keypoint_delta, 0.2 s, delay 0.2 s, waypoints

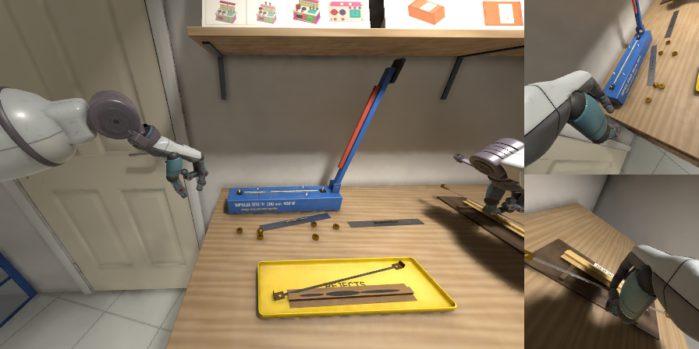R 797 378 473, 11 99 -1, 99 -11 -2, 0, tips 24 48 133, 27 68 136, 9 55 81. L -212 268 454, 0 100 0, -63 0 -78, 14, tips 21 -34 153, 23 -83 154, 8 -54 93. Base. Head 14 26. Camera 448, 0 44 90, 100 0 0

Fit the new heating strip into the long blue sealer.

R480461498493500500502500508t500502499i500497499m500499501 L499500500503499503498499496t500500500i499501500m500500500 B500500500
